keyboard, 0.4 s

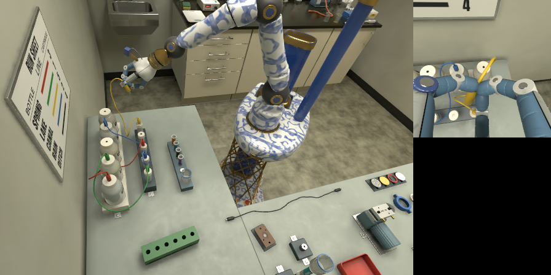R -250 576 755, -76 64 -8, 16 30 94, 0, tips 0 -13 133, 1 0 132, -9 5 131. Base. Camera 1706, 10 74 66, 99 -13 0

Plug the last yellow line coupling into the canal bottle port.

> a28 f16 s84 i6 q8 j15 x1
